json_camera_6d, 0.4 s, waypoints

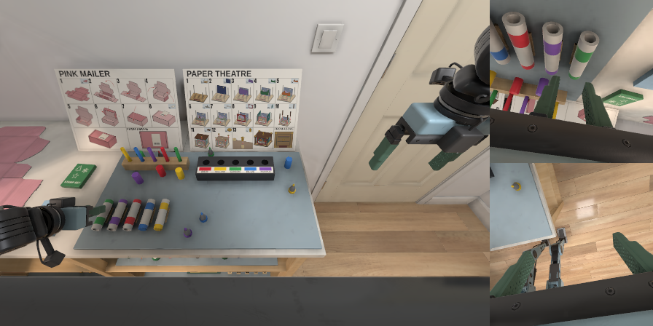R 313 0 390, 0 64 77, 100 0 0, 110. L -426 131 566, 1 4 100, -100 0 1, 33. Base. Head 0 50. Camera 1396, 0 -64 -77
{"right": {"position": [0.313, 0.000, 0.390], "rotation": [0.000, -0.771, 0.636, 1.000, 0.003, 0.004], "gripper": 0.110}, "left": {"position": [-0.426, 0.131, 0.566], "rotation": [0.001, 0.999, -0.038, -1.000, 0.001, 0.009], "gripper": 0.033}, "base": [0.000, 0.000, 0.000], "head": [0.000, 0.875]}

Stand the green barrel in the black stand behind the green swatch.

{"right": {"position": [0.313, 0.000, 0.391], "rotation": [0.000, -0.771, 0.636, 1.000, 0.003, 0.004], "gripper": 0.110}, "left": {"position": [-0.434, 0.163, 0.599], "rotation": [0.010, 0.999, -0.039, -1.000, 0.010, 0.002], "gripper": 0.033}, "base": [0.000, 0.000, 0.000], "head": [-0.001, 0.874]}
